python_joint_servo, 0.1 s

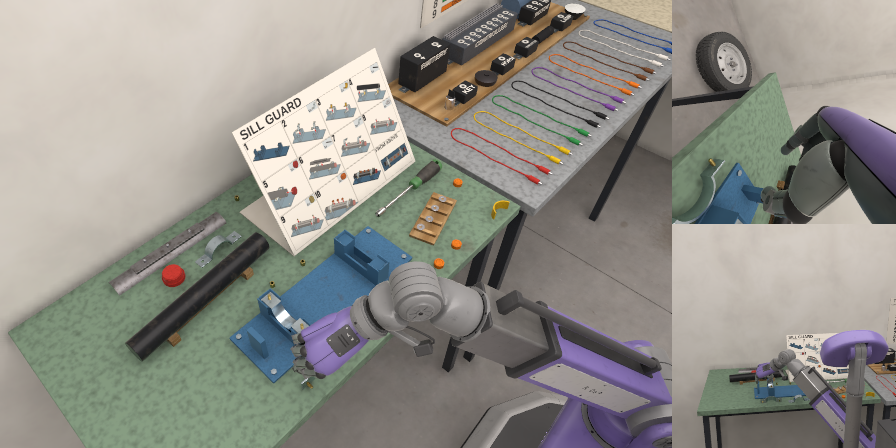R joints -42 127 108 6 -77 -57, 510 424 136, 59 -2 -81, 4 100 1, 23, tips 15 18 122, 15 77 123, 6 36 87, -9 31 78, -18 32 70. Torso joints 304. Base. Camera 198 694 929, 45 -48 -75, -75 -66 -2
arm.servo_j([-0.731, 2.215, 0.108, 0.112, -1.346, -0.991])
arm.gripper.move(0.023)
arm.move_thumb(0.015, 0.018, 0.122)
arm.move_index(0.015, 0.077, 0.123)
arm.move_middle(0.006, 0.036, 0.087)
arm.move_ring(-0.009, 0.031, 0.078)
arm.move_little(-0.018, 0.032, 0.070)
torso.move(0.304)
base.move(0.000, 0.000, 0.000)

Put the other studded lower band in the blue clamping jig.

arm.servo_j([-0.733, 2.219, 0.110, 0.110, -1.350, -0.989])
arm.move_middle(0.006, 0.036, 0.086)
arm.move_little(-0.018, 0.033, 0.070)
torso.move(0.276)
